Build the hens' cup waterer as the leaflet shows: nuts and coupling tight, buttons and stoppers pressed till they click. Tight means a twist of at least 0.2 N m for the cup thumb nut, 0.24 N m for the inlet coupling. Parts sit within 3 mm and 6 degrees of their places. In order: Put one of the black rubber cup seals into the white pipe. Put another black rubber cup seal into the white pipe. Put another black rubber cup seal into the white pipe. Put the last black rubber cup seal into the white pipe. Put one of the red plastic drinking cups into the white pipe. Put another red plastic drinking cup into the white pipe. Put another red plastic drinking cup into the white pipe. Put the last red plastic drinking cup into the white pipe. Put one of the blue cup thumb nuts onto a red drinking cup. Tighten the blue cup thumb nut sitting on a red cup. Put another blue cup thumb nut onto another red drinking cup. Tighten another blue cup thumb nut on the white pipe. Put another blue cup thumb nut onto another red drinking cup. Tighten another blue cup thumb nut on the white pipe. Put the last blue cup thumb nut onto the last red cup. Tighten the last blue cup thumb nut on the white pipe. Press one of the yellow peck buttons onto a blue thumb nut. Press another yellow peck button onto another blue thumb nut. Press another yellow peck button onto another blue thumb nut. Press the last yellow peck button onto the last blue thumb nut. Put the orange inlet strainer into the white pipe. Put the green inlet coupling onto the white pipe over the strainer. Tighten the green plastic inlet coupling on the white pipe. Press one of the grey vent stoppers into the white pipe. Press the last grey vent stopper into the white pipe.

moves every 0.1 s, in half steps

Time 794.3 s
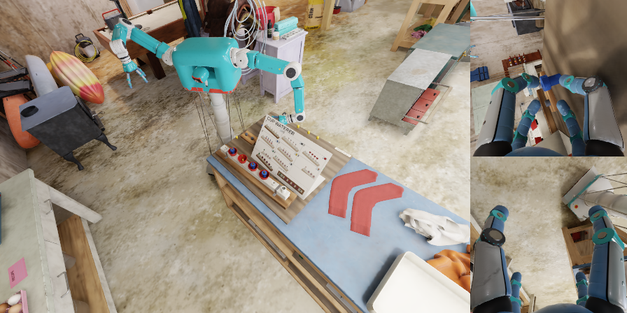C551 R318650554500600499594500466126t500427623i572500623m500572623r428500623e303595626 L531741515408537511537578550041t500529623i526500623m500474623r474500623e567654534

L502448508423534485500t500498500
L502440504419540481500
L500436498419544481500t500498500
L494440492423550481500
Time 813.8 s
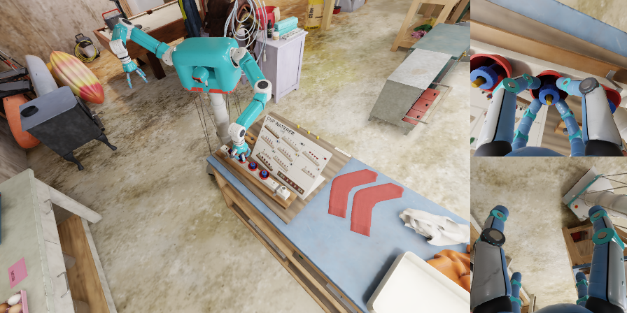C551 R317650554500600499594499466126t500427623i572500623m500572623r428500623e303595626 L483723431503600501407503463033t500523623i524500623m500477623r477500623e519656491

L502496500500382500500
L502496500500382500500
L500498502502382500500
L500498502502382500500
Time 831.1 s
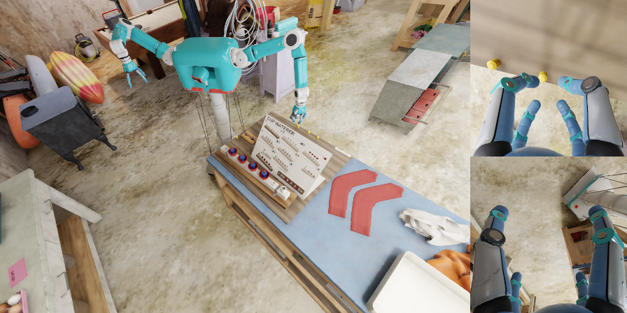C551 R317650554500600499594499466126t500427623i572500623m500572623r428500623e303595626 L579735512501600500402500481038t500525623i526500623m500475623r475500623e566617543

L510532492t500495500i496500500
L508538494t500498500m500502500
L506538498t500496499i494500498m500506498r506500498
L504534498t500499500i498500500m500502500r502500500
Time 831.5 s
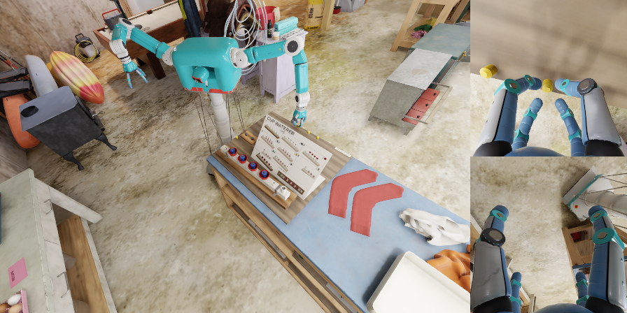C551 R317650554500600499594499466126t500427623i572500623m500572623r428500623e303595626 L581744511500600500402500481028t500521623i521500623m500479623r479500623e567625540

L502524500500500500500t500495498i493500497m500507497r506500497
L500510500t500500501i500500501m500499501r500500501
Lt500496498i495500498m500506498r505500498
L500498500t500502501i503500502m500497502r498500502
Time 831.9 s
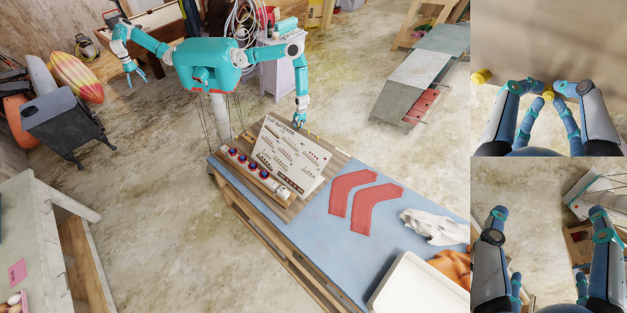C551 R317650554500600499594499466126t500427623i572500623m500572623r428500623e303595626 L581747511500600500402500481022t500518622i518500622m500483622r482500622e568628539

hold
Lt500494502i495500502m500502502r504500502
Lt500491501i491500501r508500501
Lt500495500i495500500m500505500r505500500
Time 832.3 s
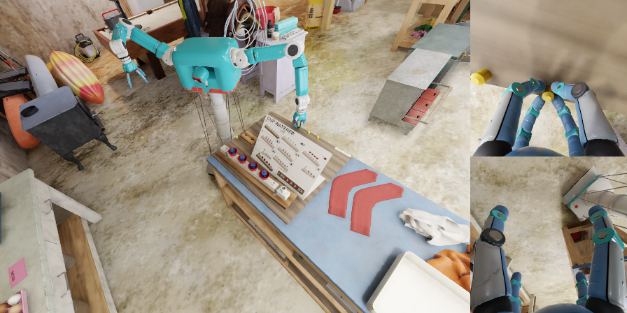C551 R317650554500600499594499466126t500427623i572500623m500572623r428500623e303595626 L581747511500600500402500481015t500512624i514500624m500484624r486500624e568628539

Lt500496499i494500499m500506499r506500499
Lt500497499i495500498m500505498r504500498
Lt500494497i492500496m500508496r507500496
hold
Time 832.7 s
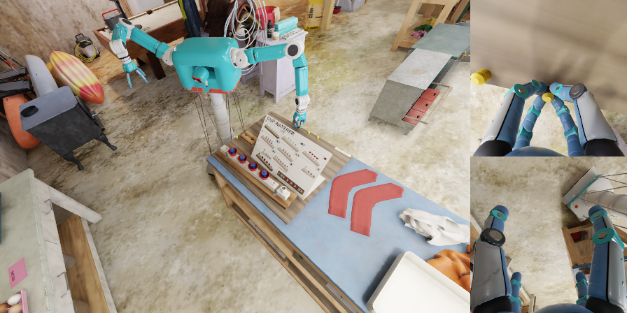C551 R317650554500600499594499466126t500427623i572500623m500572623r428500623e303595626 L581747511500600500402500481012t500511623i512500624m500486623r487500623e568628539

hold
L498484500
L496460500t500496498
L480446501
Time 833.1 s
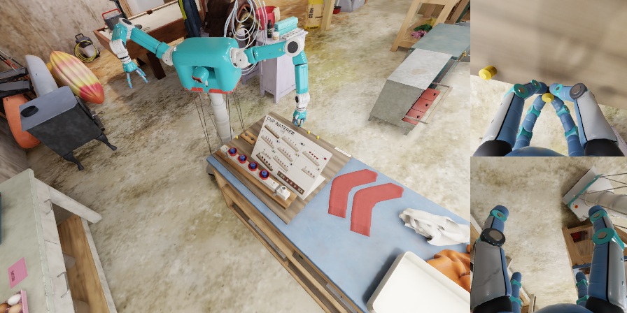C551 R317650554500600499594500466126t500427623i572500623m500572623r428500623e304595626 L580742511501600500402500481012t500511623i512500623m500486623r487500623e567625540

L450450500
L426454497
L410456496
L402458496
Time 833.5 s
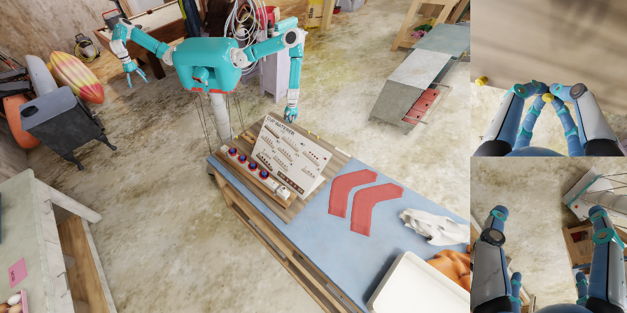C551 R317650554500600499594500466126t500427623i572500623m500572623r428500623e304595626 L563732510500600500402500481012t500511623i512500623m500486623r487500623e565615543

L400460496e496482512
L400460492
L401460486
L403462480
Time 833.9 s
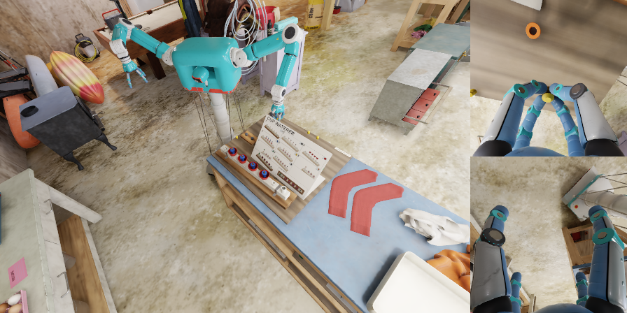C551 R317650554500600499594500466126t500427623i572500623m500572623r428500623e304595626 L541724507500600499402500481012t500511623i512500623m500486623r487500623e564612544

L401462468
L404464460
L410468452
L414470443
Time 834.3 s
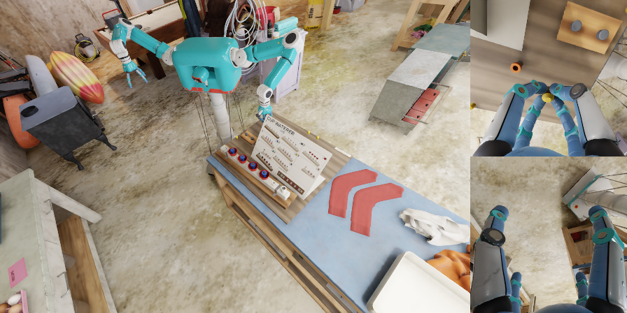C551 R317650554500600499594499466126t500427623i572500623m500572623r428500623e303595626 L520717498500600500402500481012t500511623i512500623m500486623r487500623e565619538

L417472435
L421474431
L423474429
L425476427
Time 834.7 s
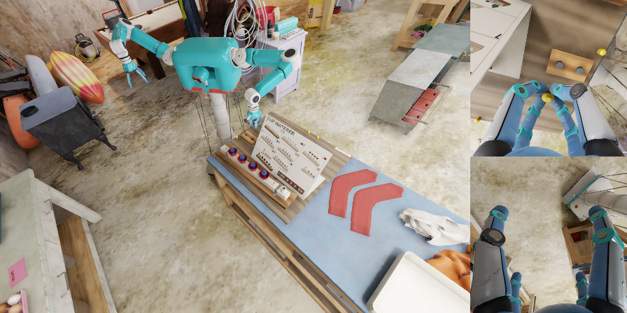C551 R317650554500600499594499466126t500427623i572500623m500572623r428500623e303595626 L502712482500600500402500480012t500511623i512500623m500486623r487500623e561634522

L429478423e445548422
L435482417
L442486408
L454492404
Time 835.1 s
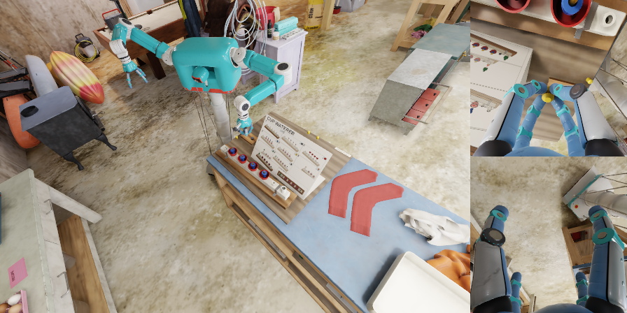C551 R317650554500600499594499466126t500427623i572500623m500572623r428500623e303595626 L490709465500600500402500480012t500511623i512500623m500486623r487500623e548644507

L466496399
L476500399
L484504397
L490506408
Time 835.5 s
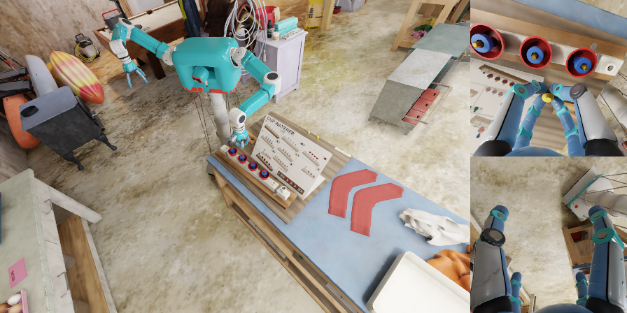C551 R317650554500600499594499466126t500427623i572500623m500572623r428500623e303595626 L484710443500600500402500480012t500511623i512500623m500486623r487500623e532649496

L495506430
L500502456
hold
L502498498
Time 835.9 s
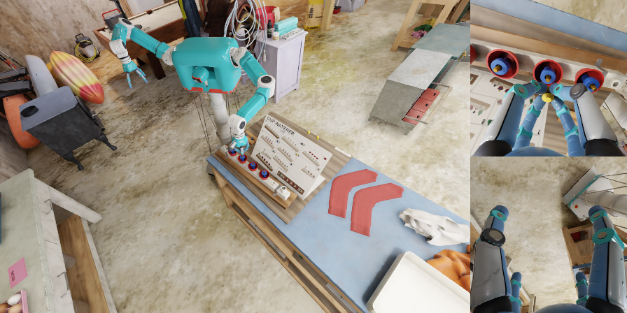C551 R317650554500600499594499466126t500427623i572500623m500572623r428500623e303595626 L483711432500600500402500480012t500511623i512500623m500486623r487500623e523650492

hold
hold
L498510498t500493497i489501494m500512494r510501495
L496522494t500492496i487501493m500514493r512501494
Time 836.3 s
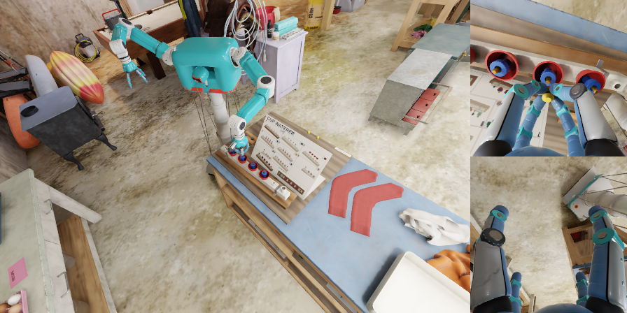C551 R317650554500600499594499466126t500427623i572500623m500572623r428500623e303595626 L483713432500600500402500480012t500511623i512500623m500486623r487500623e523651491

L496526496t500491496i487501493r512501494
L500522498i487501493r512501494
L500516500i487501493r512501494
L500512502
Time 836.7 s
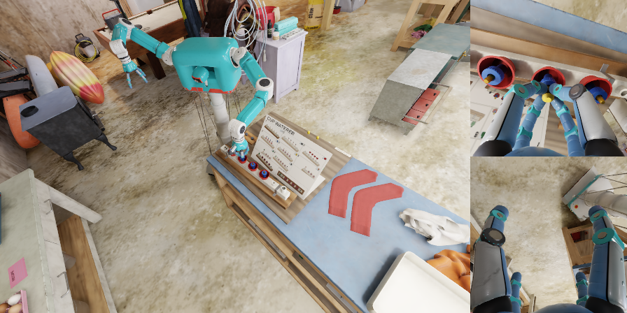C551 R317650554500600499594500466126t500427623i572500623m500572623r428500623e303595626 L482718431500600499402500480011t500511623i512500623m500486623r487500623e521653491

L500510502
L500510502
L500510502
L502514502
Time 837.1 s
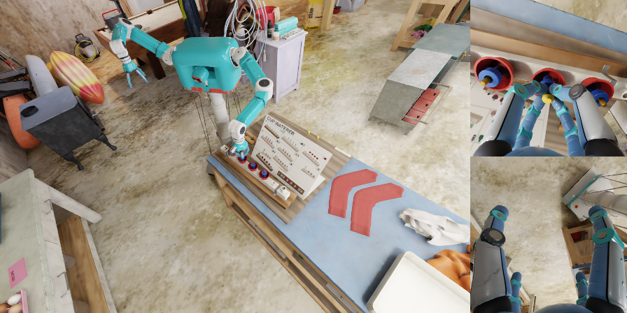C551 R317650555500600499594499466126t500427623i572500623m500572623r428500623e303595626 L482719431500600499402500480011t500510623i511500622m500486623r487500623e521654491

hold
L502510502502500500500
L502502502i488501494m499514492r512501494
L502494502
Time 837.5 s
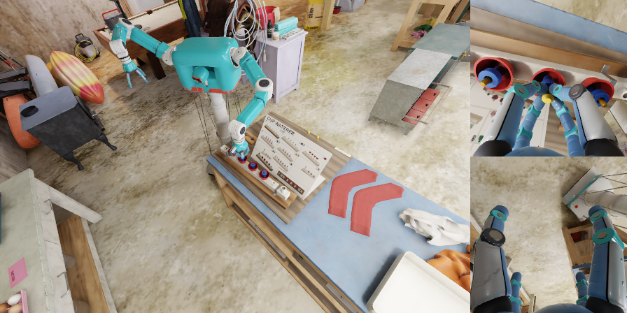C551 R317650554500600499594499466126t500427623i572500623m500572623r428500623e303595626 L482719431500600500402500480011t500510623i511500623m500486623r487500623e521654491

L502494502
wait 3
Lt500494497i490501495m499511495r509501496
Lt500498499i497500499m500504499r503500499
Lt500501500i501500500m500499500r499500500
L500492502t500502500i502500500m500498500r498500500
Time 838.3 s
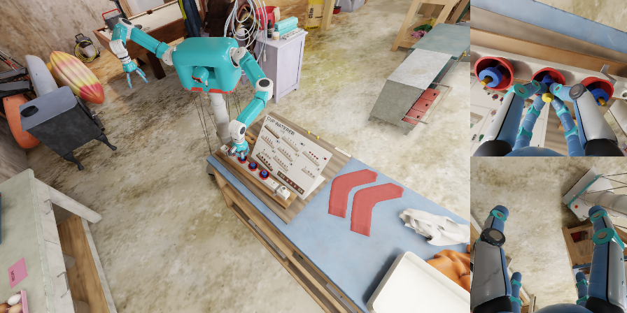C551 R317650554500600499594499466126t500427623i572500623m500572623r428500623e303595626 L482719431500600500402500480013t500512623i513500624m500485623r486500623e521654491

L500470502t500503500i503500500m500497500r497500500
L500442502t500504499i504500499m500496499r496500499
L500412502500498500500t500508500i506500500m500494500r494500500
L502394504500496500500t500506500m500497500r496500500
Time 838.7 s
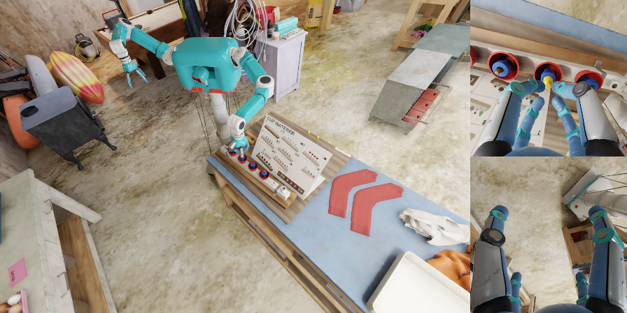C551 R317650554500600499594499466126t500427623i572500623m500572623r428500623e303595626 L482708431500600500402500480021t500516623i516500623m500482623r483500622e522649491

L504388506500494500500
L512390510500492500500
L533400521500490500500r499500500
L555418534500490500500
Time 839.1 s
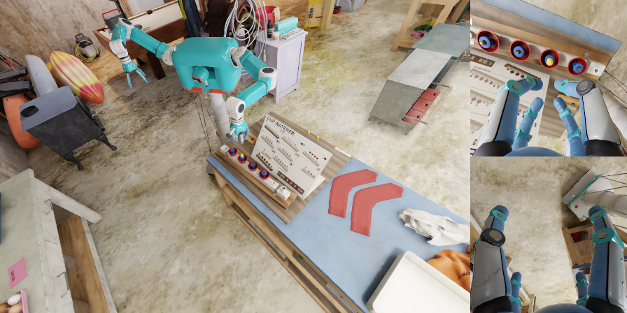C551 R317650554500600500594499466126t500427623i572500623m500572623r428500623e303595626 L486684433500600499404500474027t500520623i520500624m500480623r480500623e527638492

L576444547502492500500
L588470554502492500500
L594488556500490500500
L596496556500490500500
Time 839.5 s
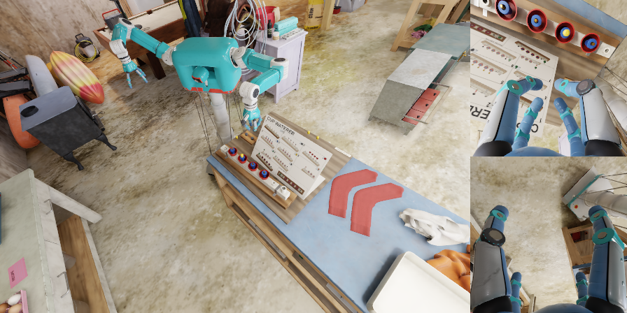C551 R317650554500600500594499466126t500427623i572500623m500572623r428500623e303595626 L502677442500600500405500468027t500520623i520500624m500480623r480500623e544632504

L596498556500492500500
L594498556502492500500
L594498558502492502500
L594498558500490502500
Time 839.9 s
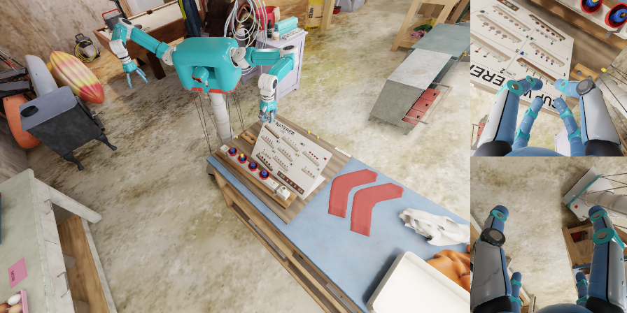C551 R317650554500600500594499466126t500427623i572500623m500572623r428500623e303595626 L525676456500600500408500461027t500520623i520500624m500480623r480500623e558626521

L596498556500490500500
L596500556500492500500
L596500556500492500500
L594500556502490500500
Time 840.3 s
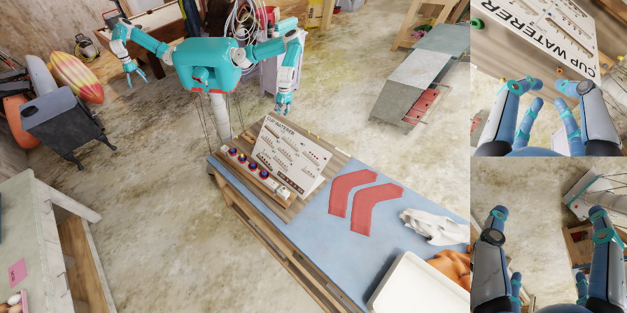C551 R317650554500600500594499466126t500427623i572500623m500572623r428500623e303595626 L547677469500600499411500455027t500520623i520500624m500480623r480500623e564615539

L592506556502490500500e502464560
L592518552500492500500
L586540549500492500500
L576562545500490500500
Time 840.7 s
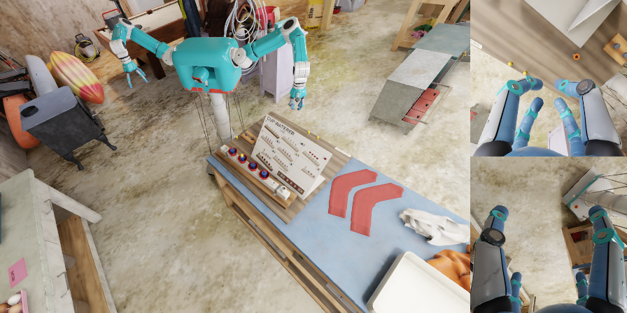C551 R317650554500600499594499466126t500427623i572500623m500572623r428500623e303595626 L567681480500600500414500449027t500520623i520500624m500480623r480500623e564608550

L561578536500490500500
L551588528500490500500
L545596526500492500500
L543598524500492498500
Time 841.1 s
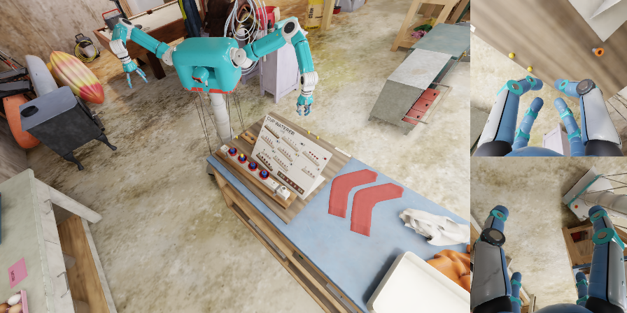C551 R317650554500600499594499466126t500427623i572500623m500572623r428500623e303595626 L579701487500600500418500443027t500520623i520500624m500480623r480500623e565610548

L543598524500490498500
L541596524500490500500
L541594524500490500500
L541592524498492500500
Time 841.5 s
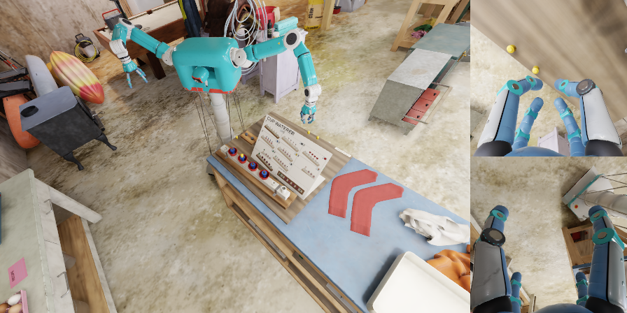C551 R317650554500600499594499466126t500427623i572500623m500572623r428500623e303595626 L588722493500600501422500437027t500520623i520500624m500480623r480500623e566620541

L533574519498494500500
L523552513500496498500
L512524508
L502506504500498500500
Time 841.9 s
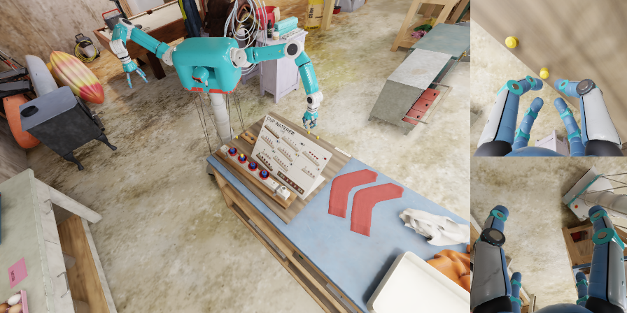C551 R317650554500600499594499466126t500427623i572500623m500572623r428500623e303595626 L594735496500600500424500434027t500520623i520500624m500480623r480500623e567627537

L500498502
hold
L500500498r501500500
L502512494
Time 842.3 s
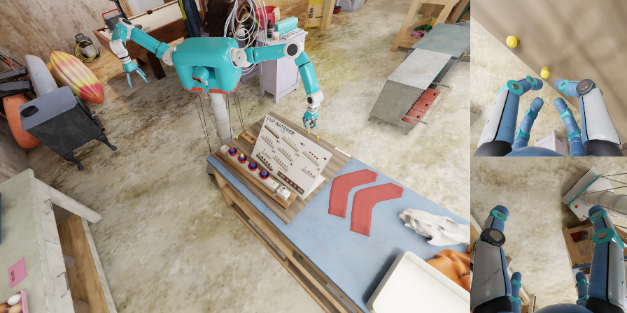C551 R317650554500600499594499466126t500427623i572500623m500572623r428500623e303595626 L594735496500600500425500434027t500520623i520500624m500480623r480500623e567628536

L506524492
L508534492
L506540494
L504538496
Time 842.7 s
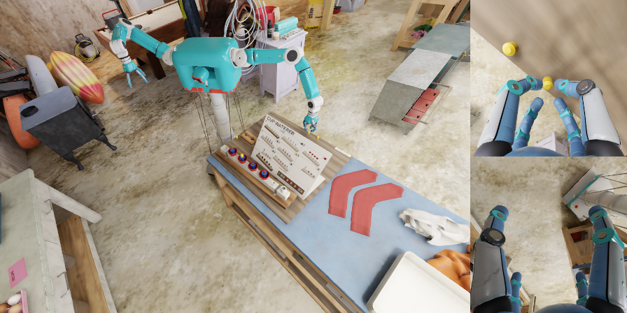C551 R317650554500600499594500466126t500427623i572500623m500572623r428500623e303595626 L595743494500600500425500434027t500520623i520500624m500480623r481500623e567635533

L502530498
L500516500
hold
hold
hold
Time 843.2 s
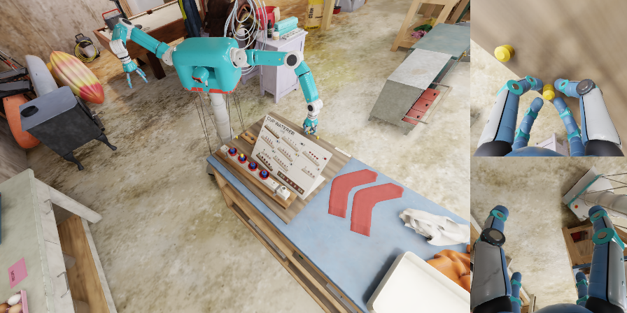C551 R317650554500600499594499466126t500427623i572500623m500572623r428500623e303595626 L595747494500600500425500434027t500520623i520500624m500480623r481500623e566639532

Lt500495500i495500500m500504500r503500500
Lt500490500i494500500m500510500r510500500
L500498500t500495500m500506500
Lt500494500i494500499m500506500r505500500
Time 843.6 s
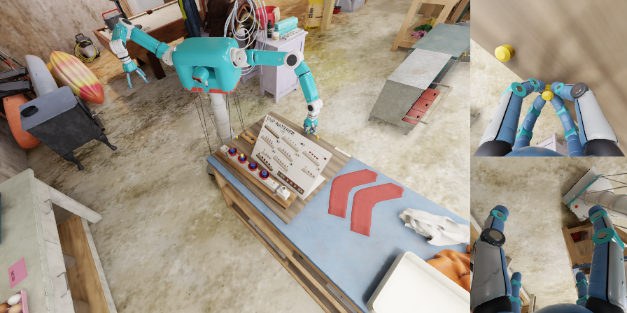C551 R317650554500600499594499466126t500427623i572500623m500572623r428500623e303595626 L595747494500600500425500434015t500513624i516500624m500486624r487500623e566639532

Lt500498499i497500499m500502499
Lt500495498i493500497m500507497r505500497
Li495500497
Lm500506497
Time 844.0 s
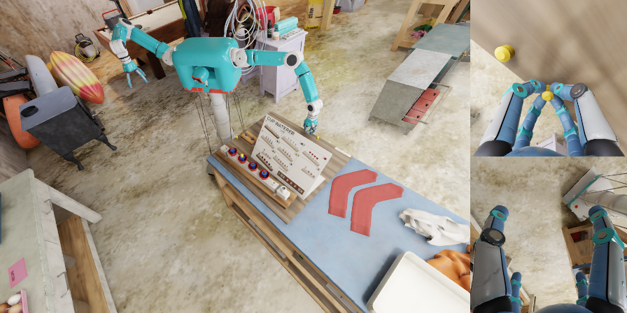C551 R317650554500600499594499466126t500427623i572500623m500572623r428500623e303595626 L595747494500600500425500434013t500512623i514500623m500487623r488500623e566639532

L500494502
L500474502r504500498
L500448500
L502420500
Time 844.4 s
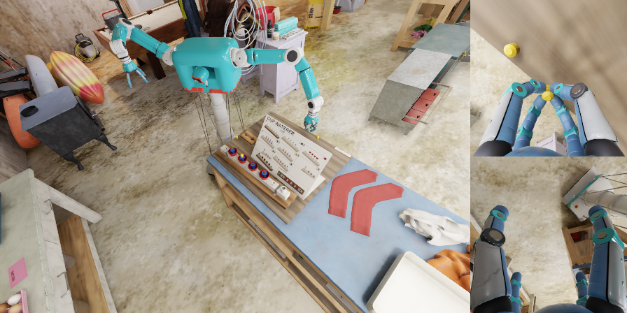C551 R317650554500600499594500466126t500427623i572500623m500572623r428500623e304595626 L595740494500600500425500434012t500512623i514500623m500487623r488500623e567634533

L500402502
L500394502
L500392502
L500392502
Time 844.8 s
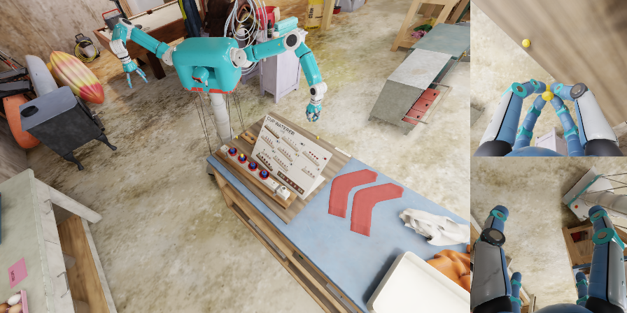C551 R317650554500600499594500466126t500427623i572500623m500572623r428500623e304595626 L595717494501600500425500434012t500512623i514500623m500487623r488500623e566619541

L500394502e494452542
L494396496e494460540
L486398489e493468532
L471408473
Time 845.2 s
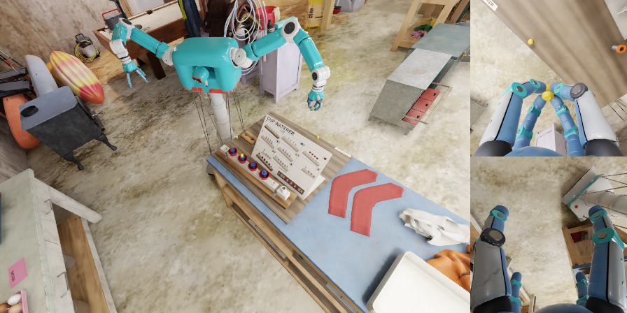C551 R317650554500600499594500466126t500427623i572500623m500572623r428500623e304595626 L593694492501600500425500434012t500512623i514500623m500487623r488500623e565609550

L454420458
L442440444
L433460437
L427474431
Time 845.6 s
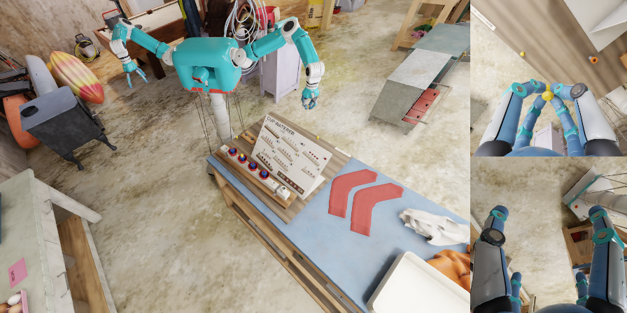C551 R317650554500600499594500466126t500427623i572500623m500572623r428500623e304595626 L579683479500600500425500434012t500512623i514500623m500487623r488500623e564609548

L425480431
L423480431
L425480431500502500500
L425480429
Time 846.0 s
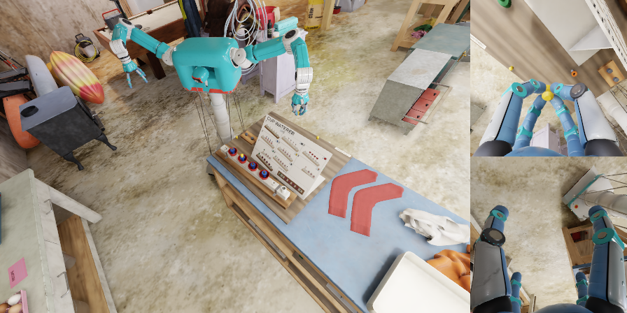C551 R317650554500600499594499466126t500427623i572500623m500572623r428500623e304595626 L563679463500600500425500434012t500512623i514500623m500487623r488500623e564617537

L425482429
L425482431
L425480431e465534427
L425480431t500496498i496500499m499506497
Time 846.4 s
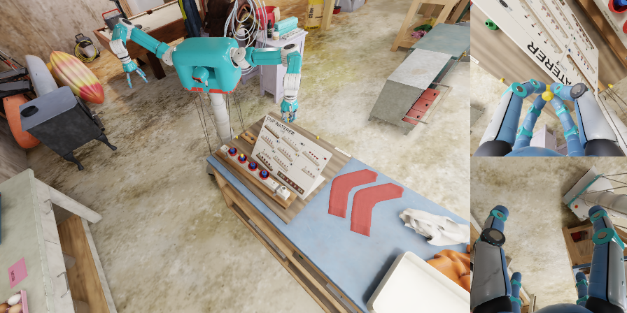C551 R317650554500600499594499466126t500427623i572500623m500572623r428500623e303595626 L546675448500600500425500434012t500512623i514500623m500487623r488500623e559627521

L423482431
L423494433
L421506435
L424524443
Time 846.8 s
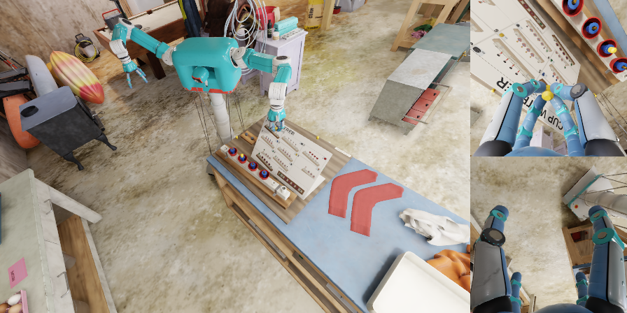C551 R317650554500600499594499466126t500427623i572500623m500572623r428500623e303595626 L528676433500600501425500434012t500512623i514500623m500487623r488500623e545632504

L426540449
L430558459
L435570467
L439576470
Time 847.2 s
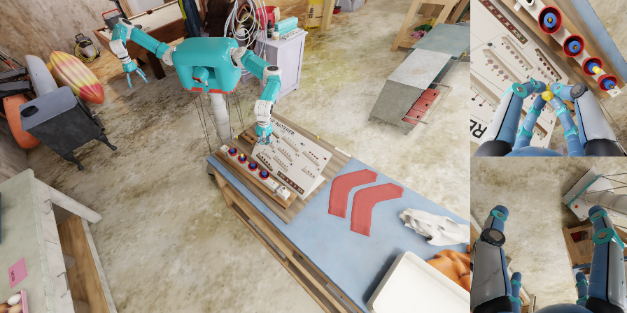C551 R317650554500600499594499466126t500427623i572500623m500572623r428500623e303595626 L513690424500600501425500434012t500512623i514500623m500487623r488500623e532639495

L439576472
L439576472
L443570474
L455556480
